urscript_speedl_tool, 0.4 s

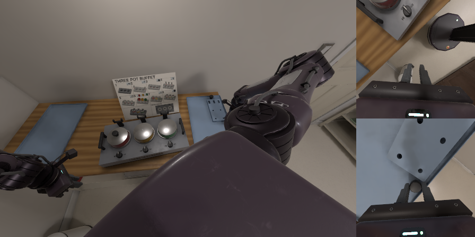R 362 725 476, 0 100 0, 71 0 70, 32. L -409 541 62, 0 100 0, 75 0 -66, 20. Base. Head -45 55. Camera 758, 0 82 57, 100 0 0

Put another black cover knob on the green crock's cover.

speedl(in_tool([0.001, 0.001, -0.030, 0.00, 0.00, 0.00]), a=5) # right
rq_move(254) # right
speedl(in_tool([0.000, 0.000, 0.000, 0.00, 0.00, 0.00]), a=5) # left
rq_move(209) # left
set_base([0.000, 0.000, 0.000])
set_head([0.00, 0.00])
